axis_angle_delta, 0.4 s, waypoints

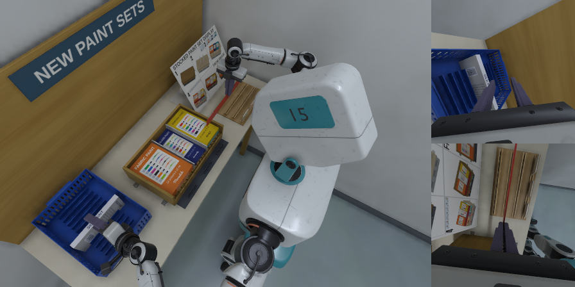R 449 -403 182, 0 -1 -100, -100 1 0, 3. L 559 394 192, 92 3 -40, 40 -16 90, 45. Base. Camera 136 373 1057, 21 -47 -85, -87 -49 5

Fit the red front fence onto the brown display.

right position: -3.2 14.4 0.1; rotation: 0.94 0.29 0.18 0.5; gripper: 0.0
left position: 0.0 0.0 0.0
base: 0.0 0.0 0.0
